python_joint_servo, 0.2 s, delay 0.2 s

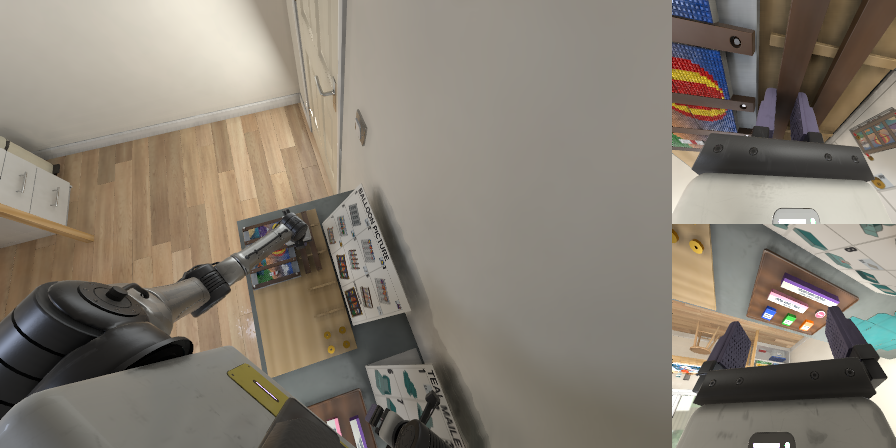R joints -48 -5 0 142 0 -105 1, 74 -210 1077, -20 7 -98, -7 -100 -6, 94. L joints 2 18 -15 70 19 -68 59, 368 312 850, 0 0 -100, 77 -64 0, 21. Torso joints 673. Base. Camera 207 31 1796, 30 20 -93, 56 -83 0
right.servo_j([-0.838, -0.079, -0.002, 2.471, 0.007, -1.841, 0.011])
right.gripper.move(0.094)
left.servo_j([0.027, 0.317, -0.270, 1.223, 0.339, -1.186, 1.021])
left.gripper.move(0.021)
torso.move(0.673)
base.move(0.000, 0.000, 0.000)

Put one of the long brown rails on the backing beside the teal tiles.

right.servo_j([-0.839, -0.080, -0.003, 2.471, 0.006, -1.841, 0.011])
left.servo_j([-0.114, 0.409, -0.208, 1.487, 0.388, -1.301, 1.040])
left.gripper.move(0.000)
